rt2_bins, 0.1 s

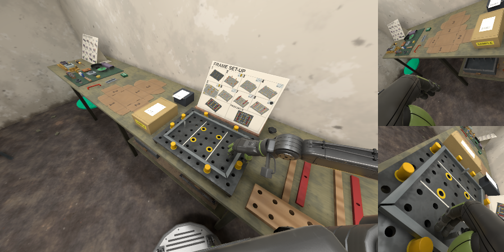R 361 -282 884, 12 -7 -99, 74 67 4, 36, tips 15 20 124, 24 72 125, 6 72 126, -10 41 63, -21 39 59. L 302 430 1179, 0 0 -100, -100 0 0, 96, tips 15 12 123, 21 -106 124, 4 -106 125, -13 -107 122, -28 -104 102. Base. Head -10 45. Camera 100 -14 1390, 70 -12 -71, -18 -98 0

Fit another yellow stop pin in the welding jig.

0 129 127 143 128 128 126 161 128 128 128 128 128 128 128 128 128 128 128 128 128 128 128 128 128 128 128 128 128 0 128 128 128 128 128 128 128 128 128 128 128 128 128 128 128 128 128 128 128 128
